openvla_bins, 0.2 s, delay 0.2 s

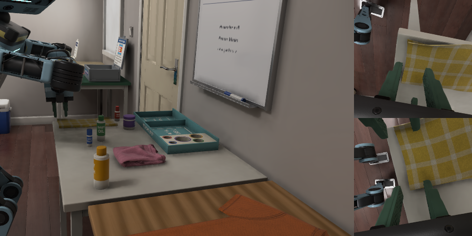R -518 -19 1452, -12 87 48, 93 -8 37, 33. L -553 -46 1535, 11 99 -1, 93 -10 35, 33. Base. Camera 1248, 7 -96 -26

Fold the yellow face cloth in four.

128 128 128 128 128 128 77 128 128 128 128 128 128 77 129 127 128
